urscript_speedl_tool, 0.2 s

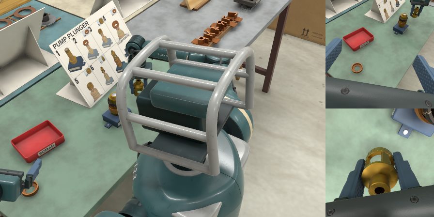R -109 933 1100, -1 100 -2, -100 -1 -3, 41. L -358 652 521, 0 40 91, 99 15 -7, 110. Base. Camera 1027, -1 69 73, 100 1 0

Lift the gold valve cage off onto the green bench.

speedl(in_tool([-0.033, -0.046, 0.125, 0.00, -0.01, 0.68]), a=5) # right
rq_move(181) # right
speedl(in_tool([0.000, 0.000, 0.000, 0.00, 0.00, 0.00]), a=5) # left
rq_move(0) # left
set_base([0.000, 0.000, 0.00])
